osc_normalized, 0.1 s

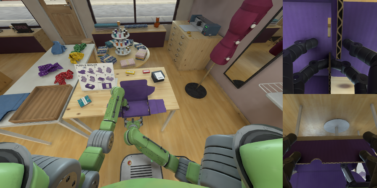R 402 36 41, 67 1 -75, -2 100 0, 110, tips 19 -62 146, 18 63 147, -18 62 147, -18 -63 147. L 533 127 19, 7 0 -100, -2 100 -1, 39, tips 19 28 147, 18 -28 147, -18 -6 140, -18 7 140. Base. Camera 103 -6 774, 61 -4 -79, -7 -100 0

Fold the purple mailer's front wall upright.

[0.051, 0.000, 0.018, 0.000, 0.000, 0.000, -0.74, 0.000, 0.000, 0.000, 0.000, 0.000, 0.000, 0.000, 0.000, 0.000, 0.000, 0.000, 0.000, 0.006, 0.000, 0.050, 0.004, 0.071, 0.001, 0.37, 0.000, 0.000, 0.000, 0.000, 0.000, 0.000, 0.000, 0.000, 0.000, 0.000, 0.000, 0.000, 0.000, 0.000, 0.000]
